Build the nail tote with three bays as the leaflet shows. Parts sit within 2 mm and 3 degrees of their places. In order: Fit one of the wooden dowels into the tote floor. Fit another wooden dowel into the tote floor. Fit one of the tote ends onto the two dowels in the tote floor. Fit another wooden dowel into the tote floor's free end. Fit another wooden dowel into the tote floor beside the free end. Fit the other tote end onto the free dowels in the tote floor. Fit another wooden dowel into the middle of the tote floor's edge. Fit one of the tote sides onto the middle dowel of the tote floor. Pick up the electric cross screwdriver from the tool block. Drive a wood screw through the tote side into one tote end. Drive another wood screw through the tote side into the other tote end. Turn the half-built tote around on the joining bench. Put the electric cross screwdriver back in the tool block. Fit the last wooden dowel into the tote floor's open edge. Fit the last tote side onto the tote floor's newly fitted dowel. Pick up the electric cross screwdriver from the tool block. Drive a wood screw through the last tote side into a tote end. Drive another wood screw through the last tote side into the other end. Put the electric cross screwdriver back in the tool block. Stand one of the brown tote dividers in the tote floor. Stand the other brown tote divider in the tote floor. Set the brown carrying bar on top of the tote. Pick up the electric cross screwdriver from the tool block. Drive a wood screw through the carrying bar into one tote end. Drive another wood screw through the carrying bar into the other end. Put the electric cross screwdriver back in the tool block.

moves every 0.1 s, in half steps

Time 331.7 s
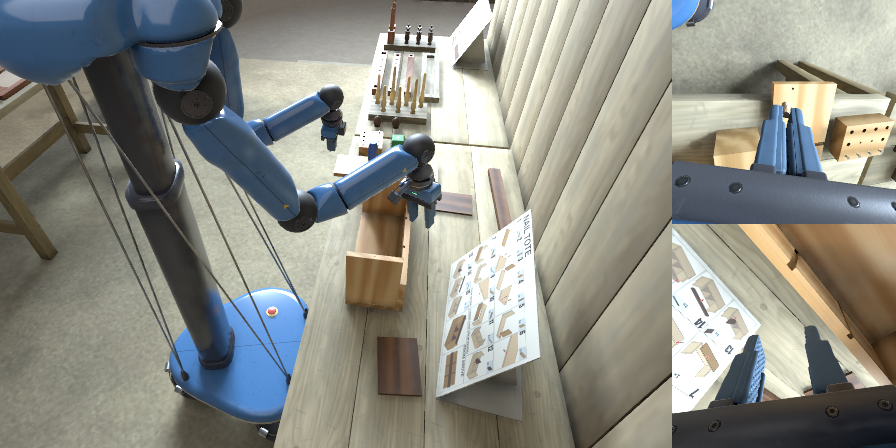C544 R555701462516599499426513566040e475663432 L493711566499596528524473593006e423671521

B489449545
B489451543
B489454540
B490458537
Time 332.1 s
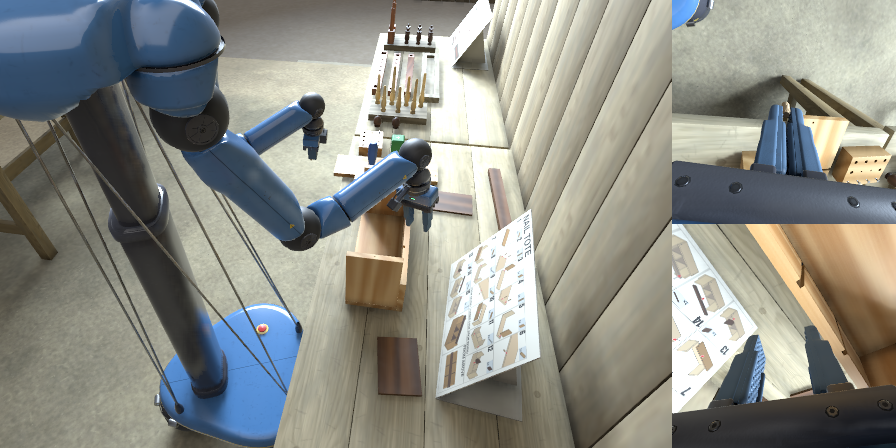C544 R552701458516599501418513556040e477662419 L477711553496596528511473596006e413671500

B491463534
B492467530
B493472525
B495477520
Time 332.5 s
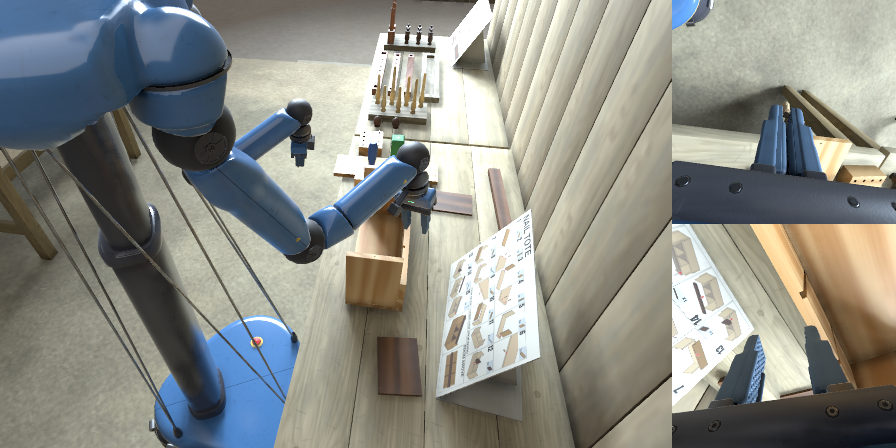C544 R551701456516599502414513549040e479662409 L468711544493596527503473596006e408671484

B496483515
B497489510
hold
hold
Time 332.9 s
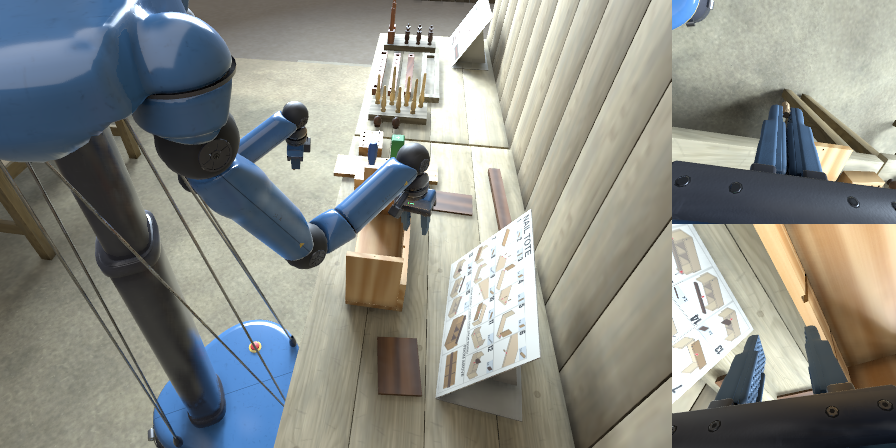C544 R551701455516599503412513546040e480662406 L465711541493596527501473596006e407671479

hold
hold
hold
hold
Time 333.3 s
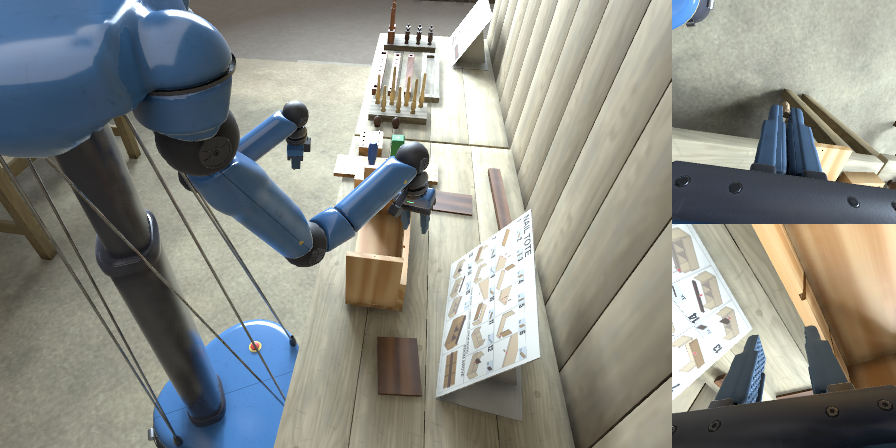C544 R551701456516599503412513546040e480662407 L465711542493596527501473596006e407671479

hold
hold
hold
R499504505499496503500 L518510471497502490500
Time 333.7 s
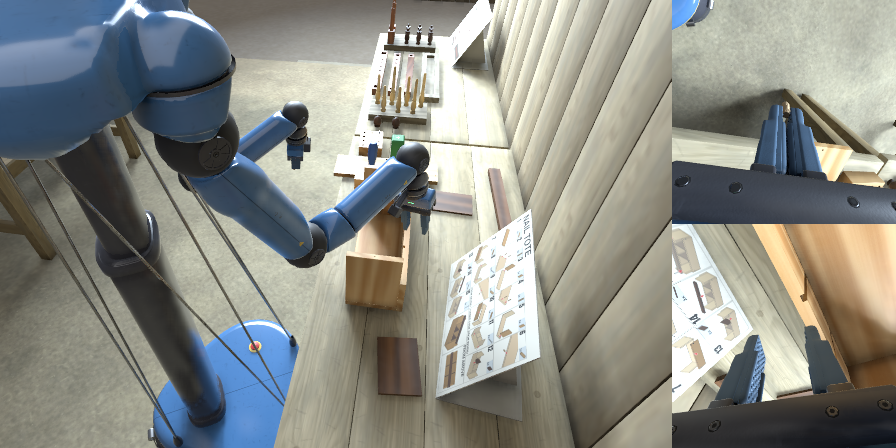C544 R551701456515599503412512546040e480662406 L466711541494596527501473596006e407671479

R498508508500494504500 L539522437492504479500
R498512513500492504500 L554528412490506471500
R498514515500488507500 L561532396487506463500
R496516521498486508500 L567534390487510454500
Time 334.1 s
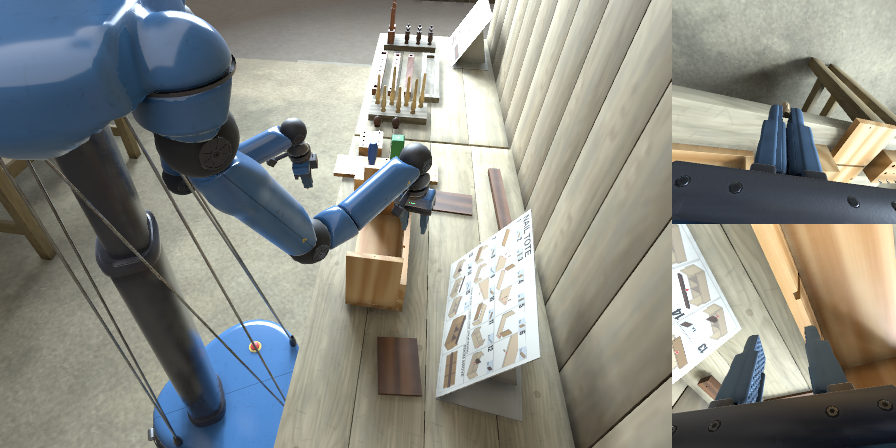C544 R550704459510599503408508539040e482661408 L478718521517597520500480598006e398670476

R497520525498484508500 L570532391487514447500
R495522531498482508500 L569532389483516445500
R493522532496480509500 L562532386482518446500
R493522527496480509500 L558528382478520448500
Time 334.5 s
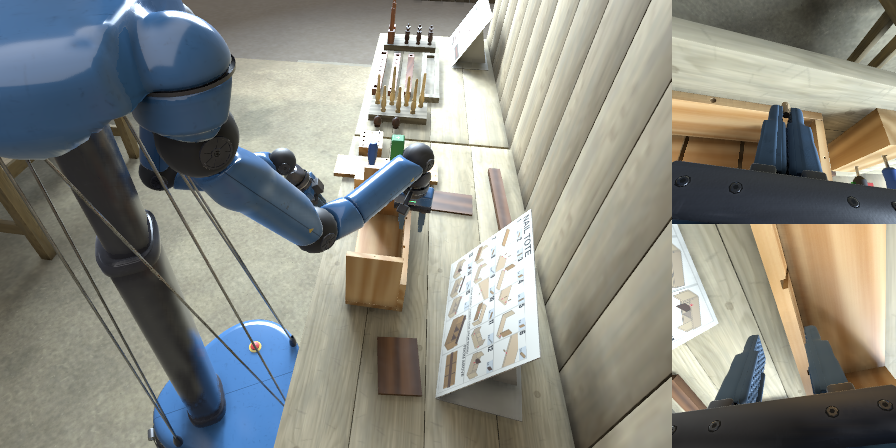C544 R549709466503600501403503526040e486658413 L492725497554584505506491599006e384667476

R493520520497484507500 L552524385476522452500
R495514515498488504500 L544518402480520458500
R496508509499492503500 L533512427487514466500
R498504504 L518506459493508481500
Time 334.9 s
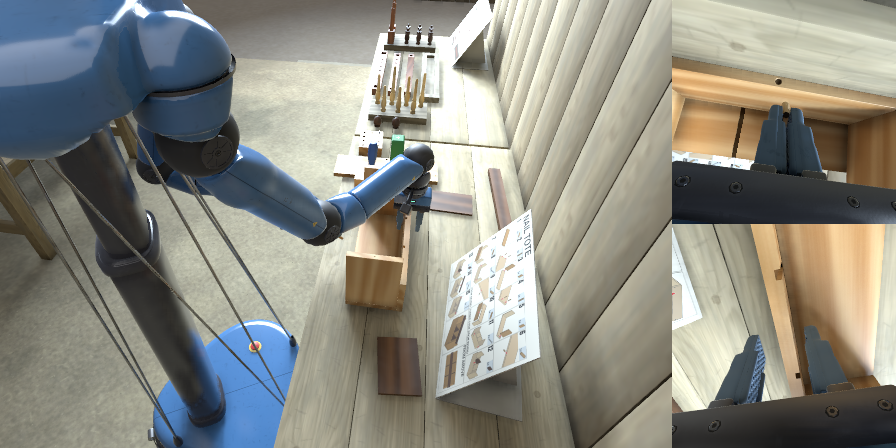C544 R548712468500600500402500518040e488656416 L500729478574565487517500599006e381666481

R498502501
L501498497
hold
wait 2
R501536497 L501508497497502488500
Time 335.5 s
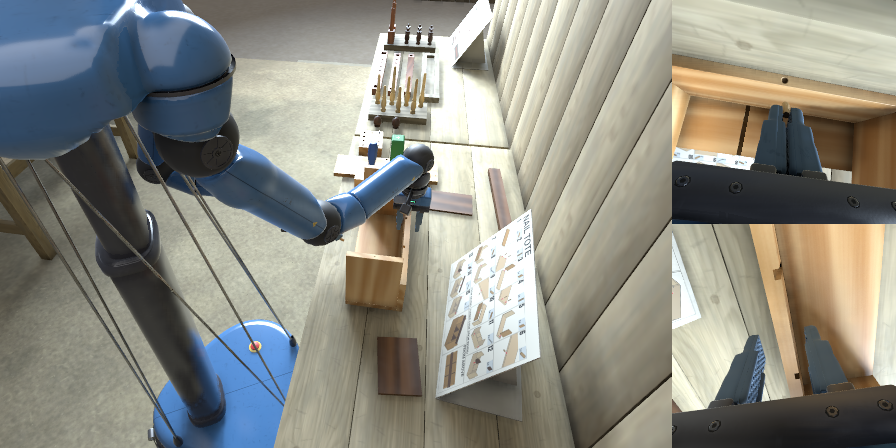C544 R548712468500600500402500518040e488656416 L501729477575565486518500598006e381666482

R501570495497500499500 L501514497497502479500
R500564496 L498514501497500479500
R500542500 L498510501497500483500
R500532500 L497510499496500486500
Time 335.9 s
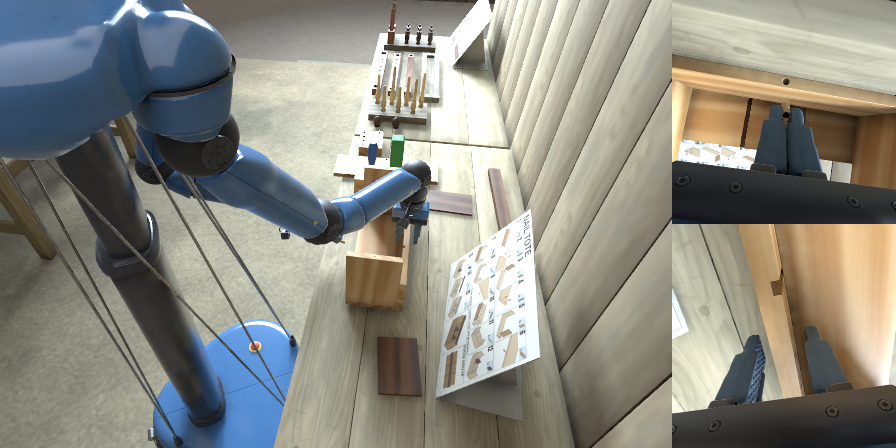C544 R548725468500600499402500518040e488655416 L501732477584553484519500598006e380666481

R500530500 L499510498497500488500
R500532500 L499508498497500488500
R500530500 L499508498497500488500
R500520500 L498510501498500485500
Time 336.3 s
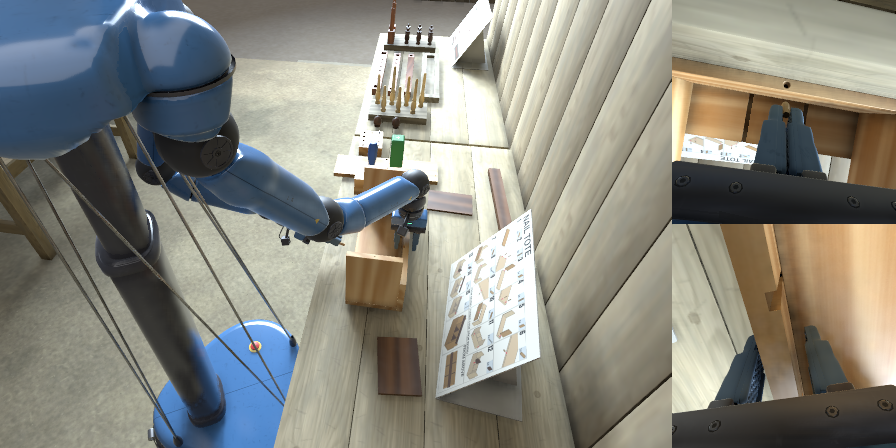C544 R548732468500600499402500518040e489654417 L500734477588544483518501598006e381666481

R500512500 L498510501498500485500
R499512498 L500508500498500485500
R499512498 L499508498498500485500
R500510500 L499508498498500485500
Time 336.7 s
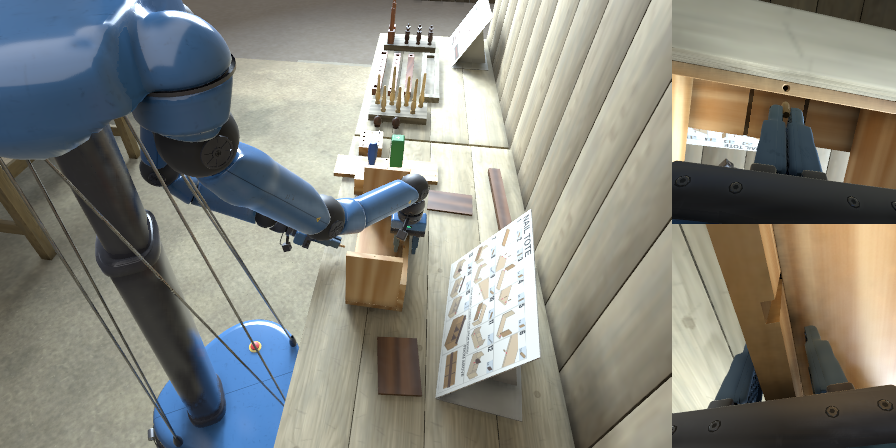C544 R548735468500600499402500518040e490654418 L500736477593534483518500598006e384667480

R500506500 L499514498497502479500
R500502500 L502520499493502469500
L516520500495498473500
L537516496499498487500
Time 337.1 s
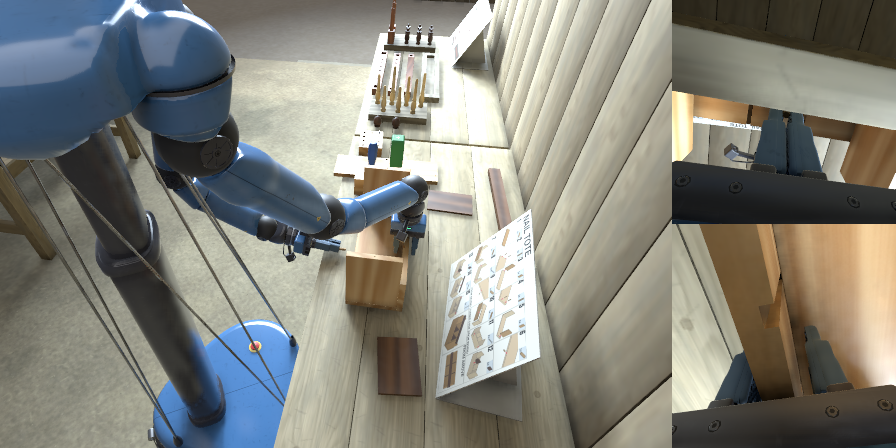C544 R548736468500600499402500518040e490653418 L501740477597515482518500598006e394670481

L535510493
L516504495500500500500
L502500499
hold
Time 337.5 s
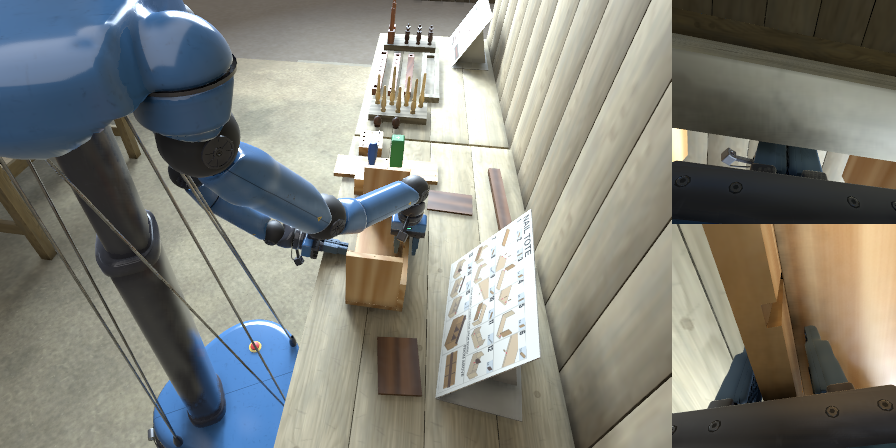C544 R548736468500600499402500518040e490653418 L506742476597513482518500598006e400671482

hold
hold
R500500500500500500460
hold
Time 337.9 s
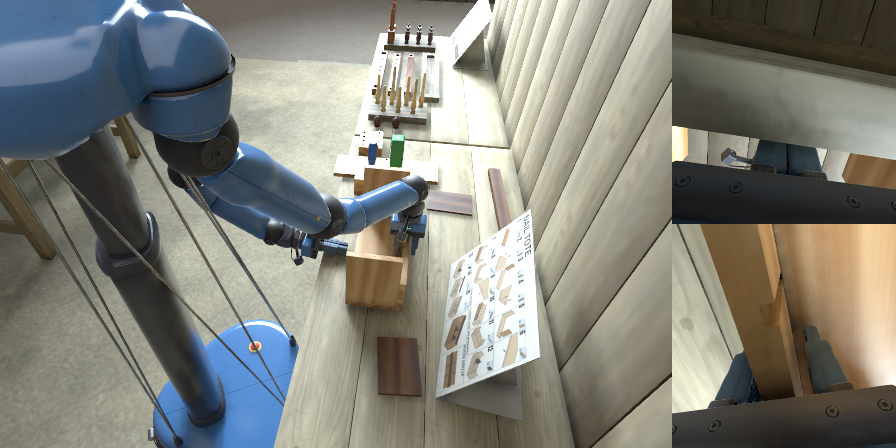C544 R548736468500600499402500518040e490653418 L506742476597514482518500598006e399671482

R500500500
hold
hold
hold
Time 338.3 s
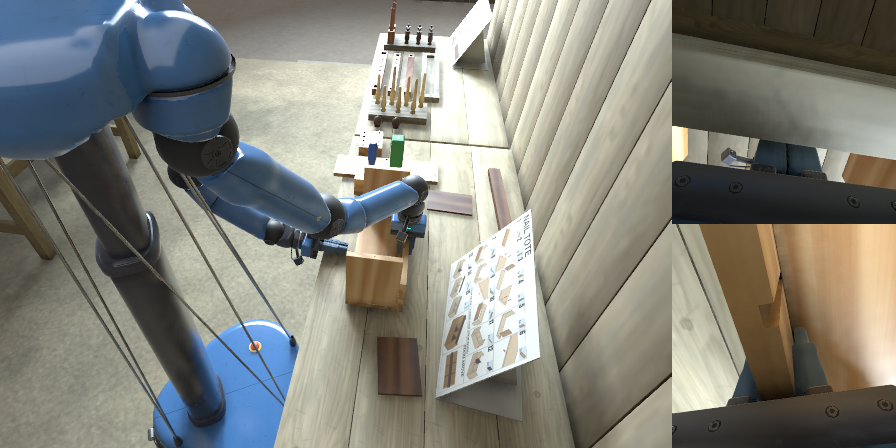C544 R548736468500600499402500518020e490653418 L506742476597514482518500598006e399671482

hold
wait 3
L504500500
L511500498
R497502499 L517498497
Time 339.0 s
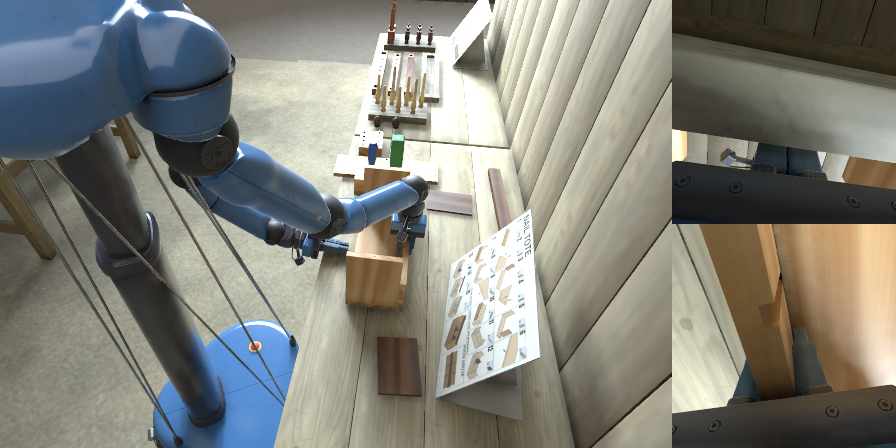C544 R548736468500600499402500518020e490653418 L507742476597514482518500598006e400671482

R493502500501500502500 L519496496499500498500
R493504500 L512496497
hold
hold
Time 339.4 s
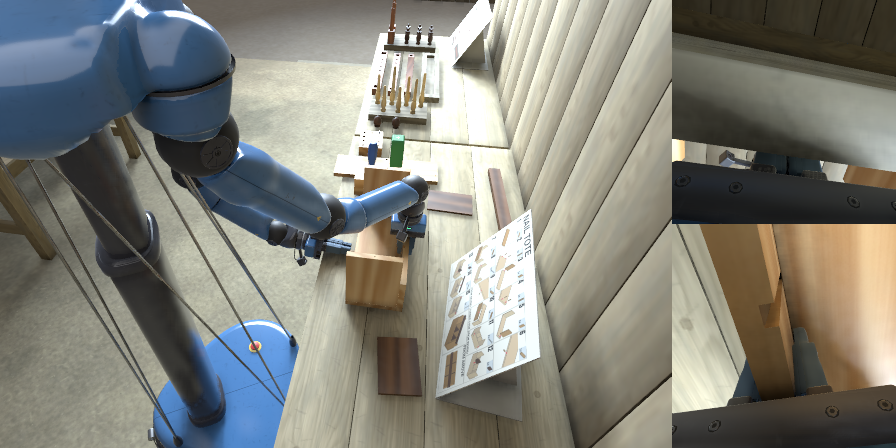C544 R548736468500600499402500518020e490653418 L509741475597513482518500598006e402671483

R488504500 L515496498
R486506499 L520494498501500497500
L518494499
hold
L515494498
hold
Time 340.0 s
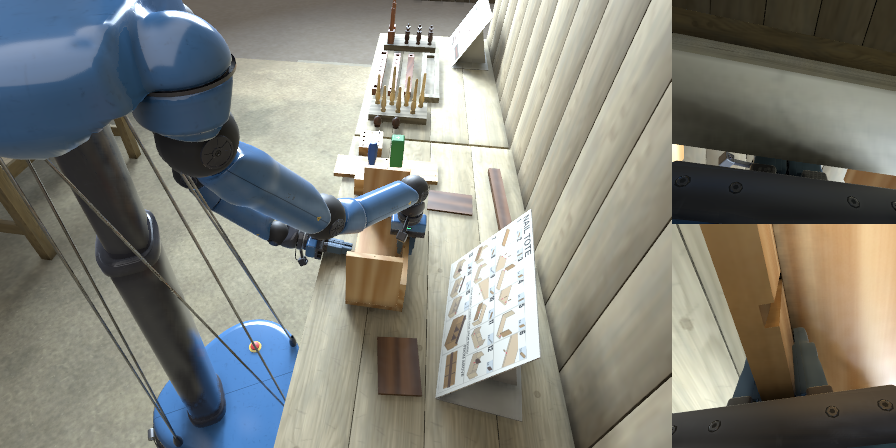C544 R548736468500600499402500518020e490653418 L509741475597513482518500598006e402671483

L515496498501502497510
R493504500 L509498499
R500500500 L502500499500500500500
L500500500
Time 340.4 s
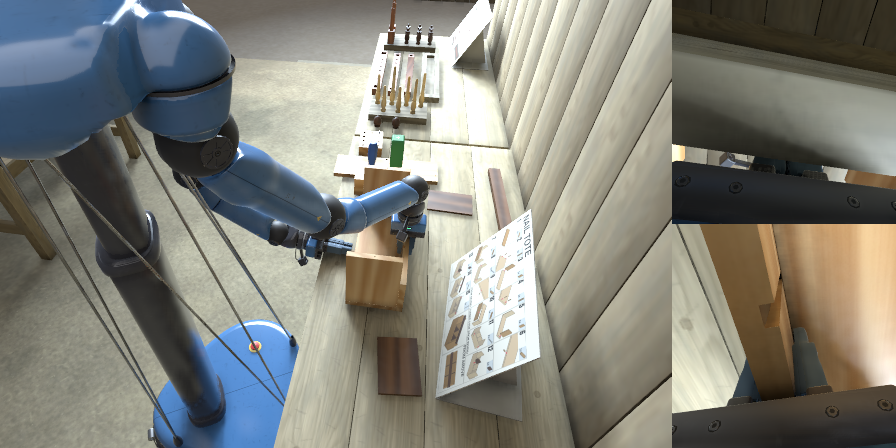C544 R548736468500600499402500518020e490653418 L509742475597514482518500598014e402671483

R500500500500500500500
hold
L497500499
L491500501
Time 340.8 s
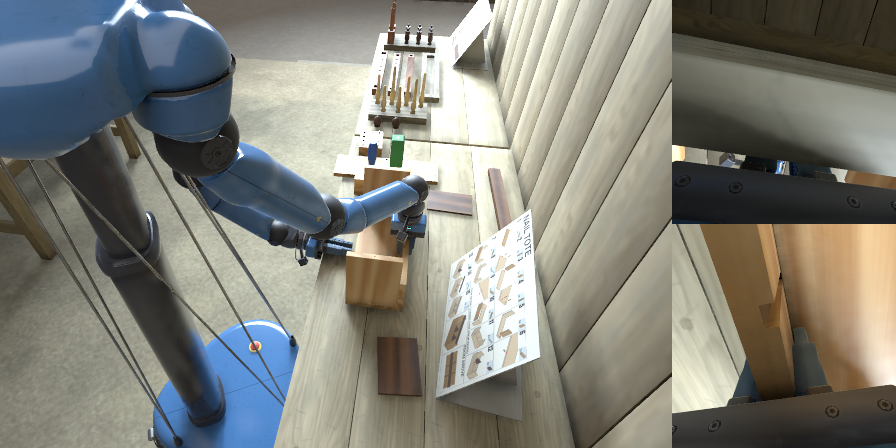C544 R548736468500600499402500518020e490653418 L509742475597513482519500598016e402671483

L485500502
L483498503
L486498504
L492500510
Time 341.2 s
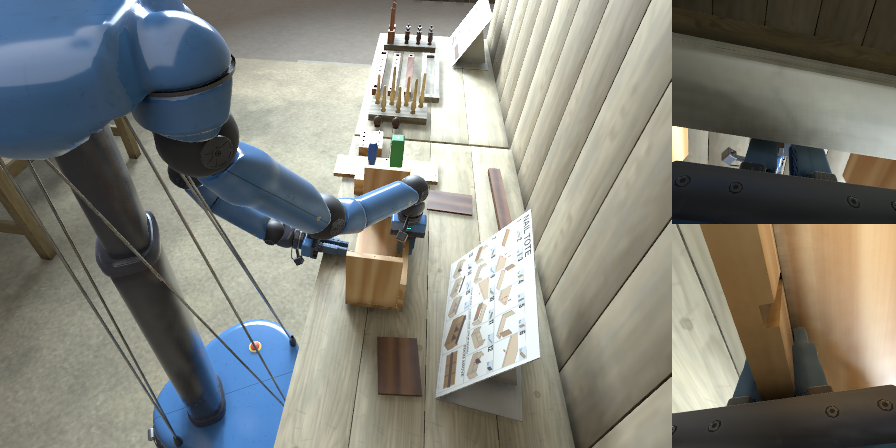C544 R548736468500600499402500518020e490653418 L506741476597513482519500598016e400671482

L498502515
L502500515
L504500511
L508500505
